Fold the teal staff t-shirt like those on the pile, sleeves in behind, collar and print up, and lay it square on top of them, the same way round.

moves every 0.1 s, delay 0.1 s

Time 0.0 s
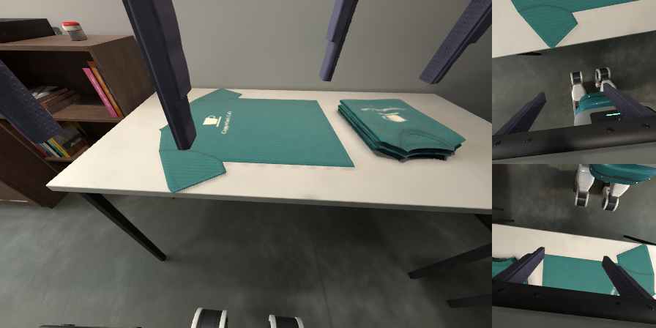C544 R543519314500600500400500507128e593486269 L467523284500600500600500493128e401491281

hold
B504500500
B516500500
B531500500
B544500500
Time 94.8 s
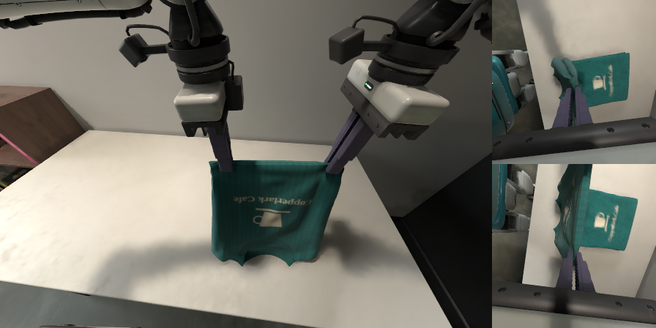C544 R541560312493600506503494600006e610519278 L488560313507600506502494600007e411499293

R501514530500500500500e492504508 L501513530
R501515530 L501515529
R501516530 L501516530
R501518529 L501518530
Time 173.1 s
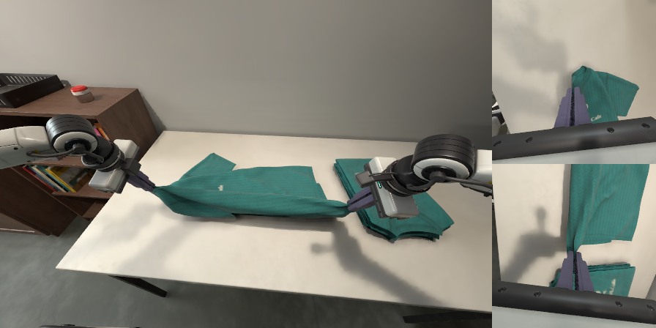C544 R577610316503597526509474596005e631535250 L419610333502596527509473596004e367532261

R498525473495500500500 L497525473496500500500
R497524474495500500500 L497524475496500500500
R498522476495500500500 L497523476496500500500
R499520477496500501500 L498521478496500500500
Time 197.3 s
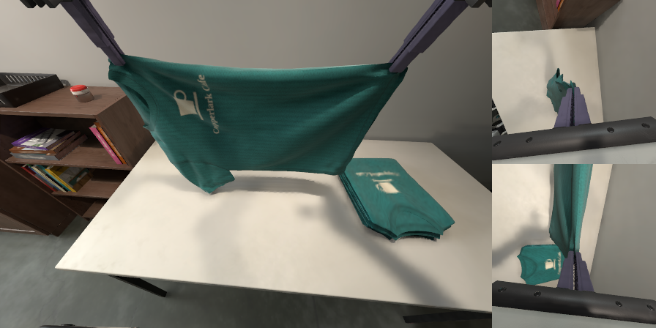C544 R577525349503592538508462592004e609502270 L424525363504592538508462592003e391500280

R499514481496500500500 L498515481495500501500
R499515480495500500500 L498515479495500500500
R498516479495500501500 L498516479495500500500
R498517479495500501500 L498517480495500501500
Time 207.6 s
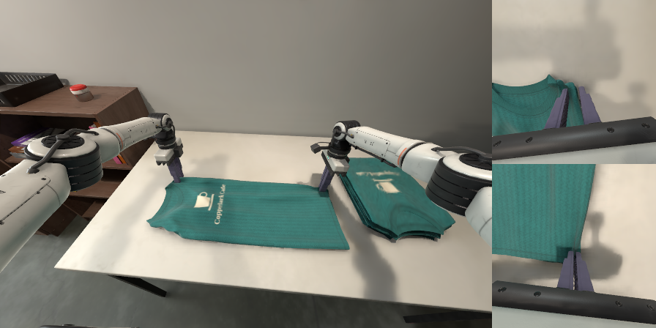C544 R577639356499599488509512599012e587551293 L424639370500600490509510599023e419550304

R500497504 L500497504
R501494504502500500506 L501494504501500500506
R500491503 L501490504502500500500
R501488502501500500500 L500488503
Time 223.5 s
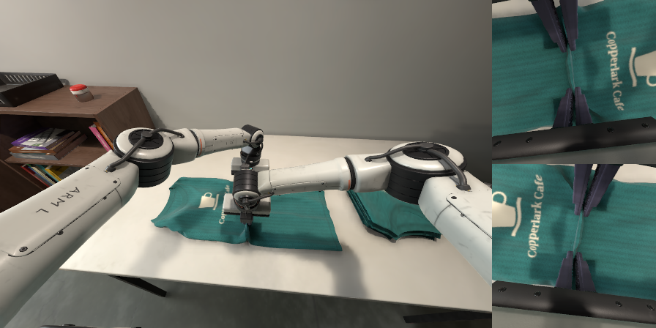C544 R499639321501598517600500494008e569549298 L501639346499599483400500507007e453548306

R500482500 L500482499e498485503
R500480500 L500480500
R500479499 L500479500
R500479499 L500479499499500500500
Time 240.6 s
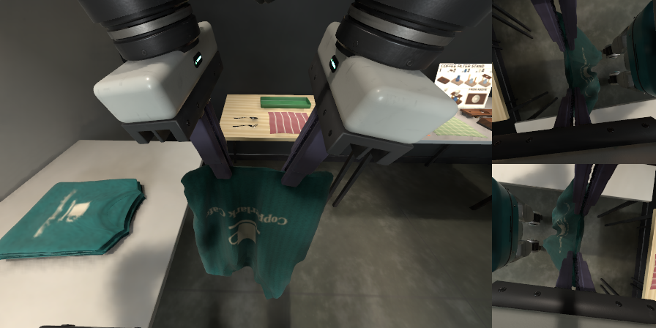C544 R515549294485598516512486598007e595511286 L490549297519598511488514402004e405478270

B565500501
B567500500
B568500500
B567500500
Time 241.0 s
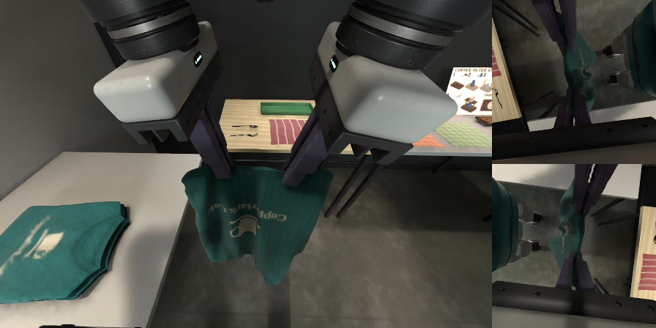C544 R515549294485598516512486598007e595511285 L490549297519598511488514402004e405478270

B565500500
L500500499 B562500500
B558500500
B552500500
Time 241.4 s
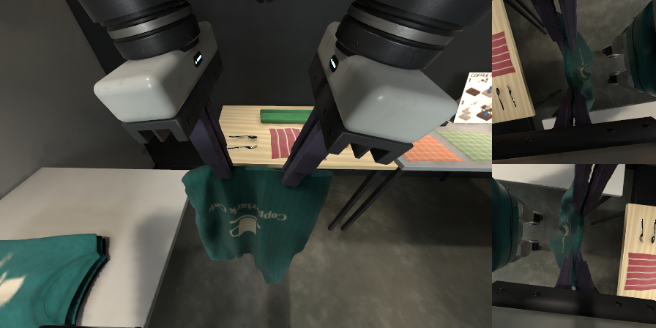C544 R515549294485598516512486598007e595511285 L490549297519598511488514402004e405478270

B545500501
B537500501
B529500500
B520500500
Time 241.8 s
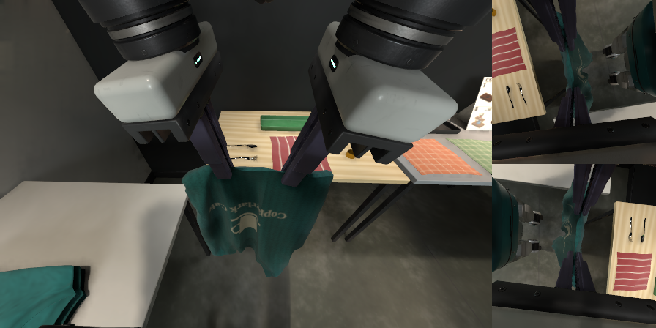C544 R515549294485598516512486598007e595511285 L490549297519598511488513402004e405478269

B511500500
B504500501
B501500505
B501500511
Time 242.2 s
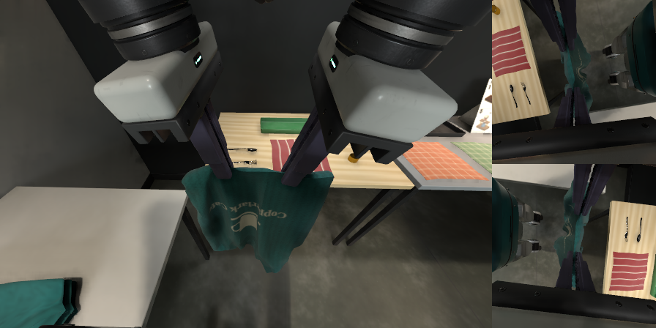C544 R515549294485598516512486598007e595511285 L490549297519598511488514402004e405478270

B502500518
B503500525
R499500500 L499500500 B505500531
B506500536
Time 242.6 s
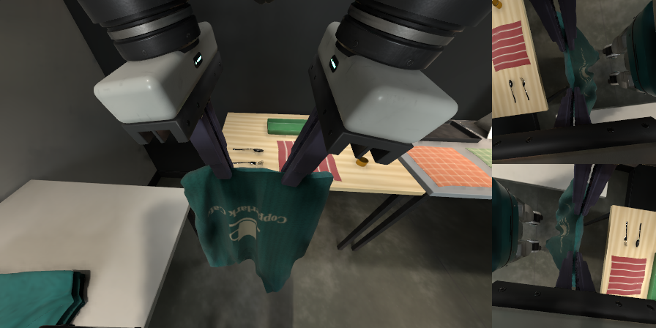C544 R515549294485598516512486598007e595511285 L490549297519598511488514402004e405478270

B506500542
B506501548
B507501553
B508500558
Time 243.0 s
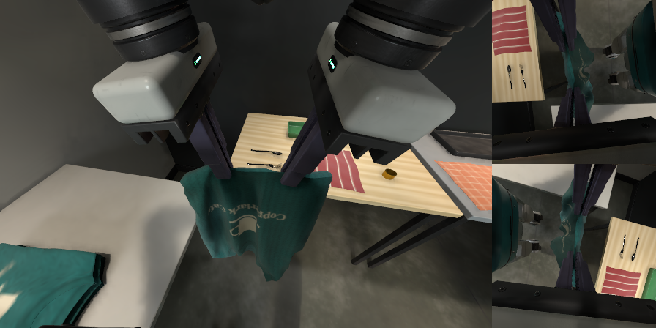C544 R515549294485598516512486598007e595510286 L490549297519598511488514402004e404478270

B508500562
L500500500 B509501566
L499500500500499500500 B509501570
R499500500500499500500 B510501574
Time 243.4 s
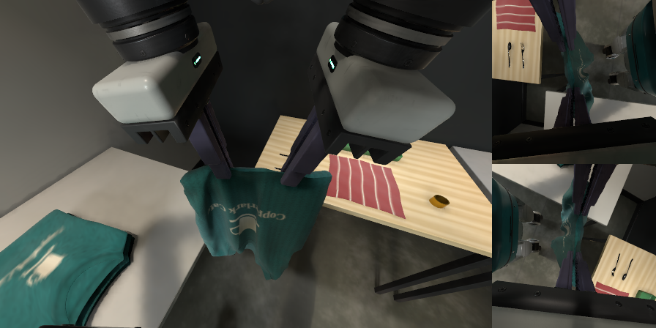C544 R515549294485598516512486598007e595510286 L490549297519598511487514402004e404478270

B510500577
B510500579
R500499500 L500499499 B510501580
R499499500 B511501582
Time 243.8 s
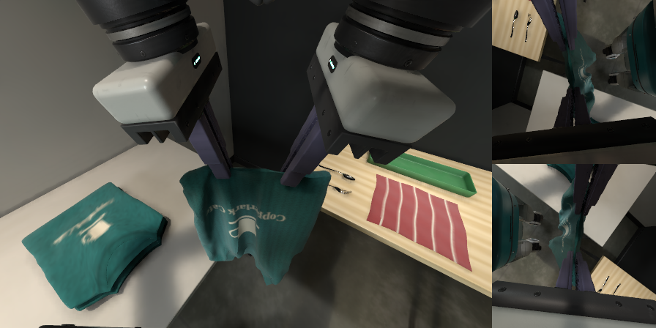C544 R515549294485598516511486598007e595511286 L490549297519598511488514402004e404478270

B511501583
B511501584
L500500500 B511501583
B511501583
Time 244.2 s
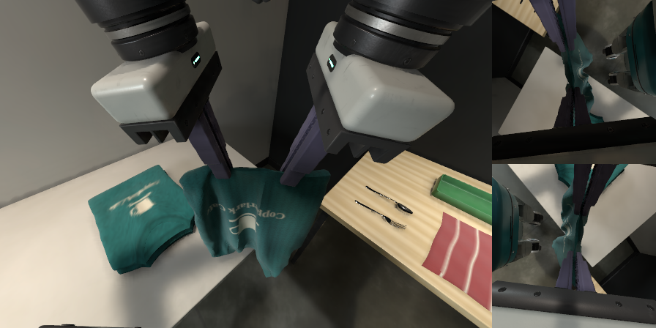C544 R514549294485598515511486598007e595511286 L490549297519598511488514402004e404478270

B511501582
B511500581
B511500578
B510501576
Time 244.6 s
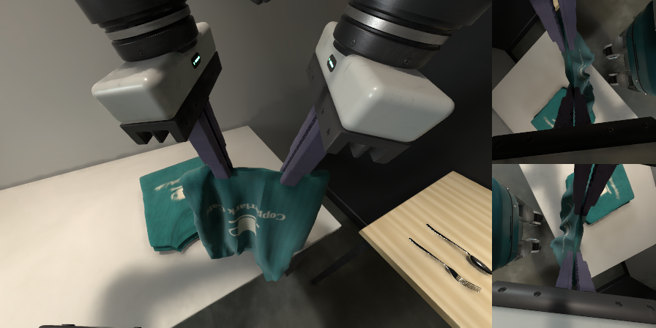C544 R514549294485598515511486598007e595511286 L490549297519598511488514402004e404478270

B509501573
B509501570
B509500566
R501500500 B508500561
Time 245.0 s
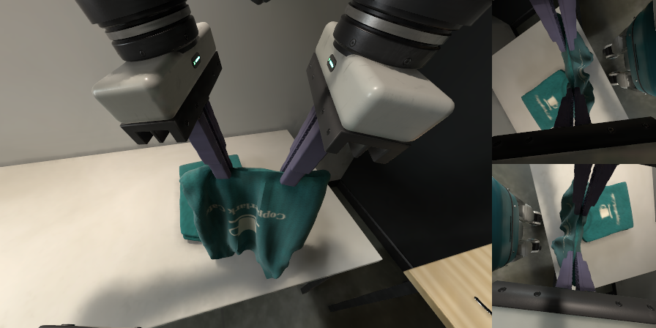C544 R514549294485598516511486598007e595511286 L490549297519598511488514402004e405478270

B508500557
B507501552
B506501547
B505500541
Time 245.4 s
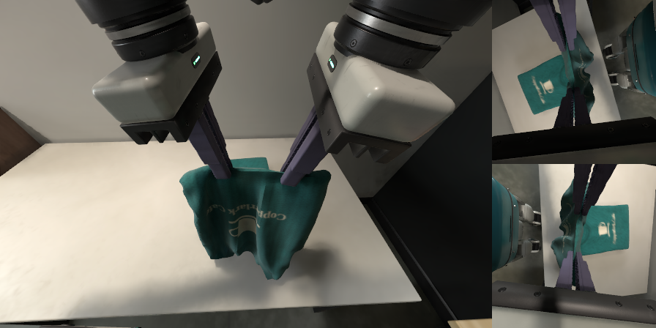C544 R515549294485598516511486598007e595511286 L490549297519598511488514402004e404478270

B505500536
B504500530
L501500500 B503500524
B502500517
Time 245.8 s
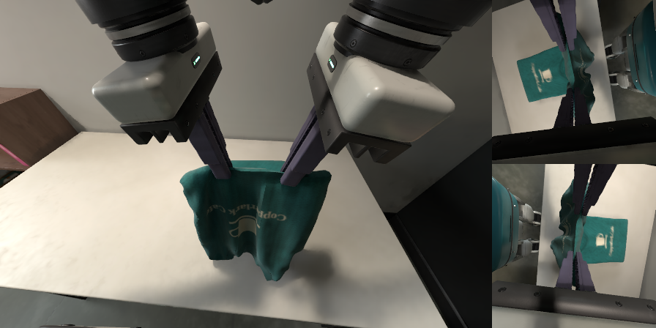C544 R515549294485598516511486598007e595511286 L490549297519598511488514402004e404478270

R502500499 B502500511
hold
hold
hold
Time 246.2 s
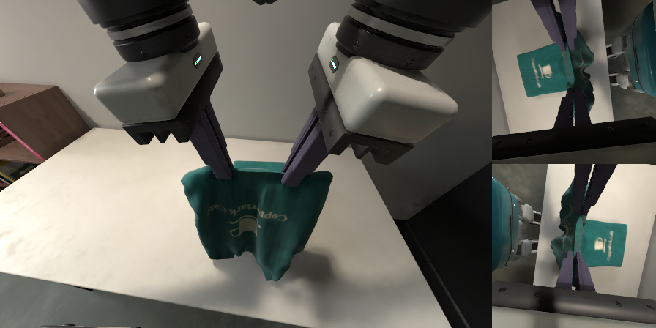C544 R515549294485598516511486598007e595511285 L490549297519598511488514402004e405478270

hold
hold
hold
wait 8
R503500495 L503500496
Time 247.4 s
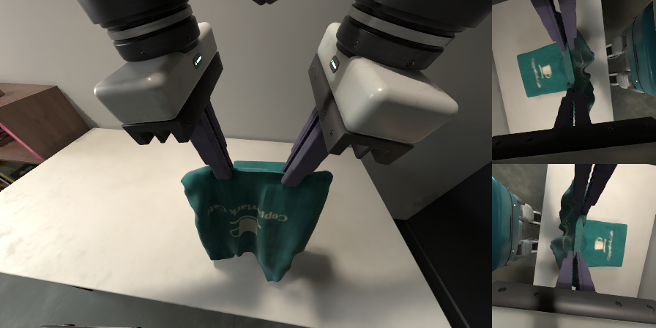C544 R515549294484598516511486598007e595511286 L490549297519598511488514402004e405478270

R506500491e509494492 L506500491
R508500489500501500500e511491489 L508500489
R509500488e511492489 L509500489500501500500
R509501489 L508501490
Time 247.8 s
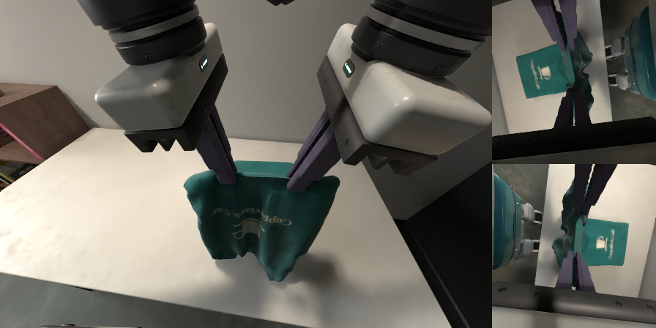C544 R517549291485597516512486598007e598509283 L492549294519598512488514402004e406477269

R509501490501501500500 L508502491500501500500
R509502491 L509502492
R508502492 L509502492501500499500
R508502493500501500500 L508502494501501499500
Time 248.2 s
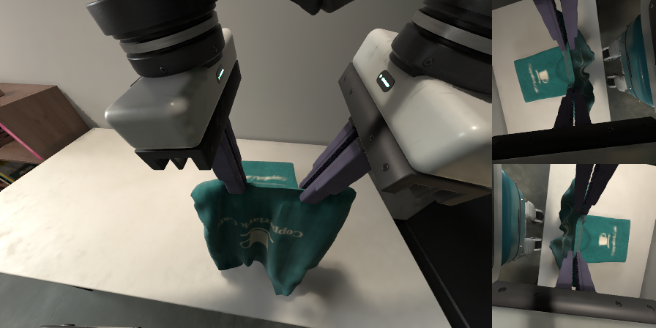C544 R521549287485597517513485598007e603508279 L496550290519598511487514402004e410475269

R507503495 L506502496
R505504497 L505503497
R504505499 L504505499
R503507502499499499500 L503508502499499500500
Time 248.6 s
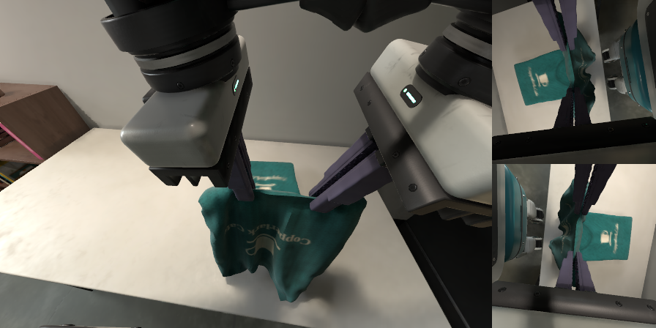C544 R524551284485597518514485598007e605509278 L499551288520597512486515402004e412474269

R503511505498499500500 L502512504498498501500
R503515509497499500500 L502515508498498500500
R504517512497498500500 L503517510498498500500
R503517514498498500500 L502517511498498500500
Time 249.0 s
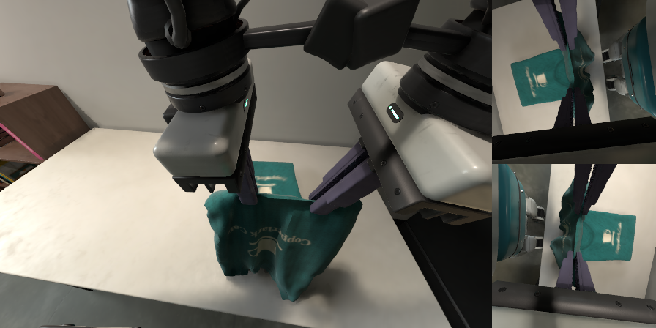C544 R525556286485598515513487598007e607513278 L500556290519598510487513402004e414475272

R502516515498498501500 L502516513498498500500
R502515516499498500500 L501515515498498500500
R502515519499498500500 L502515516499498500500
R501515521498497500500 L501515518499497500500
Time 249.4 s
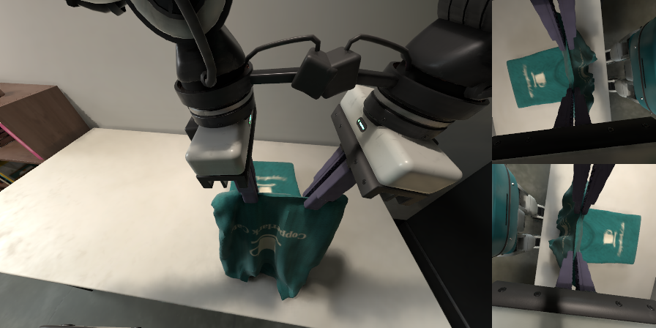C544 R526563293484598511510491599007e609520279 L501563296519598507490509401004e417478277

R501514522 L501514520498497500500
R501513523499498500500 L500513521498498500500
R501513523499498500500 L500513522499498500500
R501513522499498500500 L501513522499498500500
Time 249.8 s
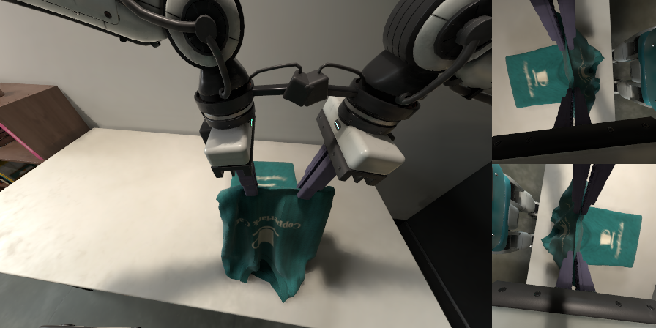C544 R527569303484598507507494600007e608525281 L501569304518598505493506400004e419482282

R501513522 L501513521
R501512522 L501512520500499500500
R501511521500500500500 L501511520
R501511520e497504503 L501511520
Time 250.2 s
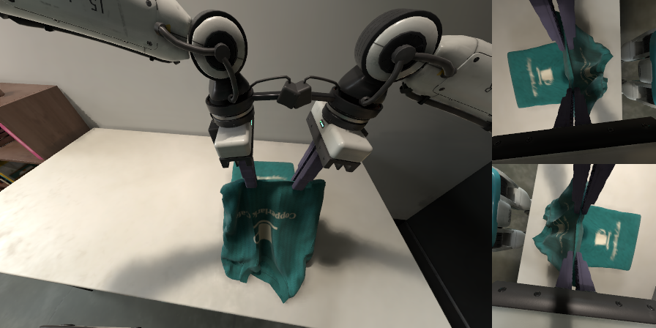C544 R527575312483598506505495600007e606529283 L502575314518598504495505400004e422486287

R501511520e498501502 L501511520
R501510520e497504503 L501510519
R501509518e497506503 L501509519
R500508518e495505504 L501509518
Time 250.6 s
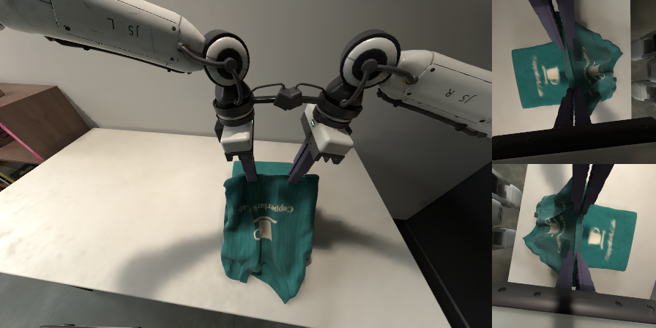C544 R528580321483598505505495600007e604531285 L502580322518598504495505400004e424491292

R500508517e496503503 L500508517
R501508516 L500507517
R501507515 L501507516
R501506514 L501506515
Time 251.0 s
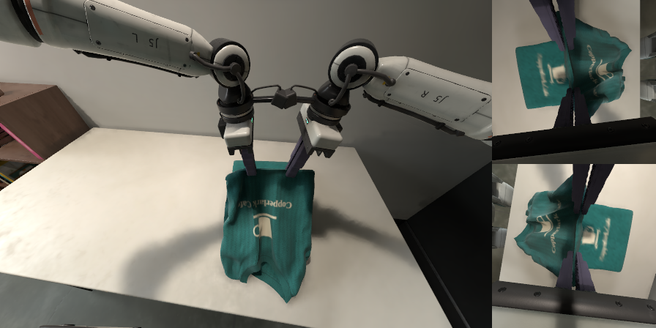C544 R528583329483598505505495600007e602532286 L502583330518598504495505400004e426495295

R501505512 L501506512
R500503507 L501503507
R500501502
L500500500
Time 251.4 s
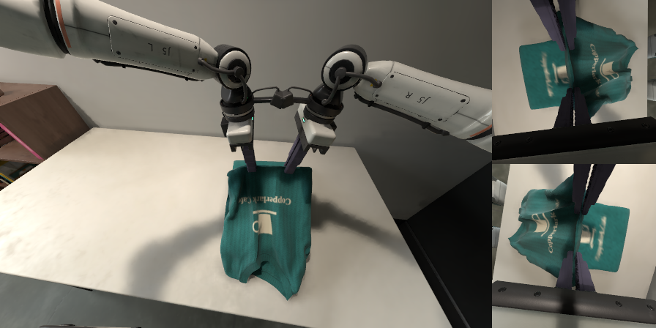C544 R528586334483598505505495600007e600533288 L503586335518598504495505400004e428498297

hold
hold
hold
R500502505 L500502504
R500505509501500500500 L500505509
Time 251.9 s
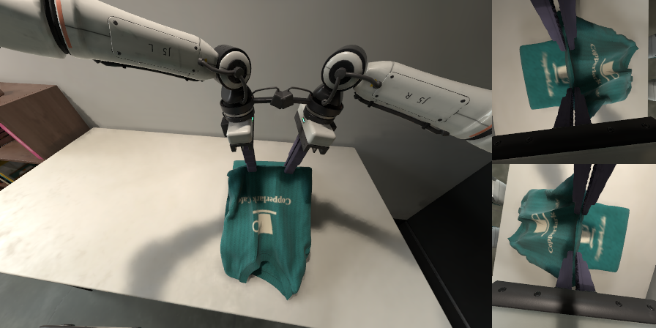C544 R528586334483598506505495600007e600533288 L503586335518598504495505400004e428498297

R500507511 L500507512501500500500
R501508512501500500500 L500507512
R501508513 L501508513
R501508514501500500500 L501508514501499500500
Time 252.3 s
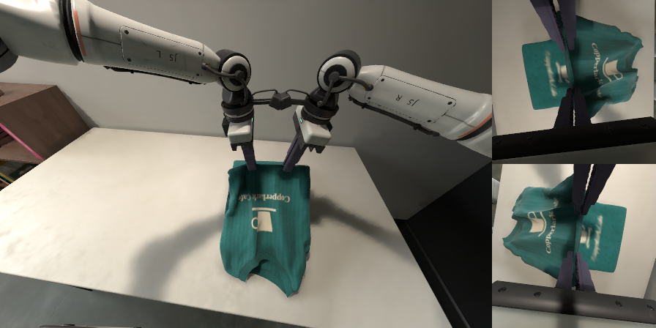C544 R528588338483598507505494600007e598534289 L503588340518598505495506400004e429500299

R501509515502500500500 L501509515502499500500
R501510515 L501510516502500500500
R501510516 L501510516
R501510518502500500500 L501511517502500500500
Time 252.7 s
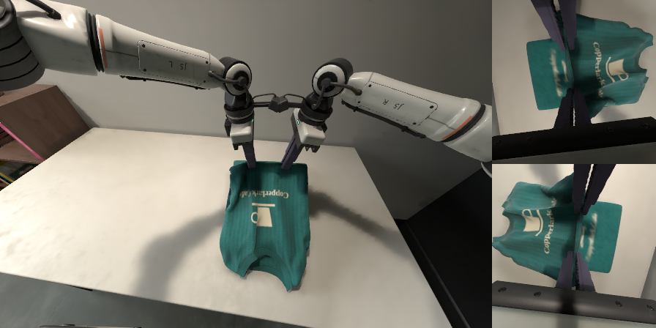C544 R529592345483598508505493600007e596536290 L503592346518598507496508400004e432504301

R501511518 L501511518
R501512517 L501511518
R500512518502500500500 L501512518502499500500
R501513519 L501513518
